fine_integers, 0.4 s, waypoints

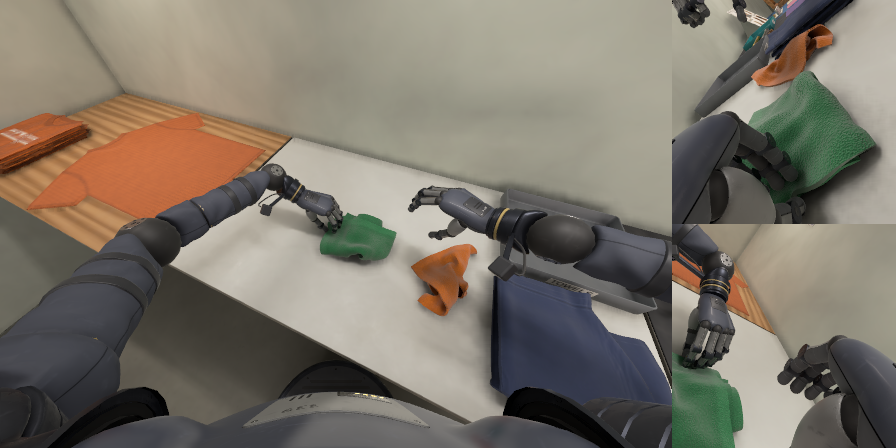R 448 -201 172, 37 32 -87, 67 56 49, 60, tips 15 9 124, 21 84 125, 4 84 125, -12 85 122, -27 87 109. L 541 20 20, -10 -32 -94, 28 90 -33, 14, tips 15 -32 124, 21 -61 125, 4 -61 125, -12 -60 122, -27 -60 110. Base. Head 0 52. Camera 125 0 568, 62 0 -78, 0 -100 0
44818,-20065,17244,12001,25856,6849,5971,1465,939,12439,2104,8404,12525,400,8416,12530,-1244,8471,12154,-2741,8706,10949,54108,1950,1991,-4620,-30117,5193,1390,1525,-3209,12418,2065,-6106,12506,403,-6091,12519,-1227,-5954,12177,-2720,-6031,10968,0,0,0,0,9007

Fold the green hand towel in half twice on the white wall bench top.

44881,-20086,17203,12006,25864,6849,6013,1478,987,12437,2098,8346,12526,404,8359,12535,-1241,8526,12154,-2734,8703,10950,54089,1855,1646,-4607,-30062,5234,0,1530,-3769,12430,2064,-5592,12514,399,-5445,12526,-1231,-5083,12192,-2747,-5186,10921,1,0,-5,-8,9006
